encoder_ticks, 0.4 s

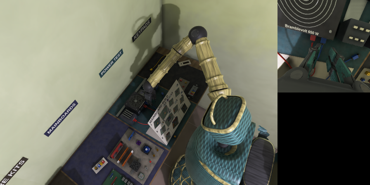R joints 125 46 30 121 -81 -51 66, 605 -275 85, -4 0 -100, -14 -99 0, 28. Torso joints 730. Base. Camera 171 387 1513, 34 -41 -85, -87 -48 -11
3471,2569,2391,3424,1126,1463,2801,28,730,0,0,2048

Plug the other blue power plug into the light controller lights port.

3526,2630,2336,3447,1106,1455,2932,35,731,0,0,2048
